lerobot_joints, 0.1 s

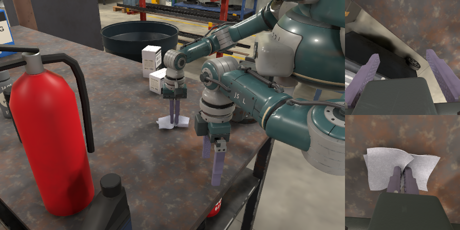R joints 44 44 -58 88 59 -85 130, 351 -240 902, 0 0 -100, -100 9 0, 5. L joints 71 39 -78 110 76 -94 69, 317 135 1011, 0 0 -100, 0 -100 0, 80. Torso joints 667. Camera 467 591 1440, -11 -84 -53, -99 13 1
{"right_j1.pos": 43.7, "right_j2.pos": 44.0, "right_j3.pos": -58.0, "right_j4.pos": 87.5, "right_j5.pos": 58.8, "right_j6.pos": -85.2, "right_j7.pos": 130.5, "right_grip.pos": 7, "left_j1.pos": 71.5, "left_j2.pos": 39.3, "left_j3.pos": -78.4, "left_j4.pos": 109.8, "left_j5.pos": 76.4, "left_j6.pos": -94.4, "left_j7.pos": 68.5, "left_grip.pos": 100, "t1.pos": 667.4}

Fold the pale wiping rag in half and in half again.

{"right_j1.pos": 44.5, "right_j2.pos": 44.8, "right_j3.pos": -57.3, "right_j4.pos": 89.4, "right_j5.pos": 59.7, "right_j6.pos": -87.0, "right_j7.pos": 131.1, "right_grip.pos": 8, "left_j1.pos": 71.4, "left_j2.pos": 39.3, "left_j3.pos": -78.5, "left_j4.pos": 109.7, "left_j5.pos": 76.4, "left_j6.pos": -94.3, "left_j7.pos": 68.5, "left_grip.pos": 100, "t1.pos": 667.5}
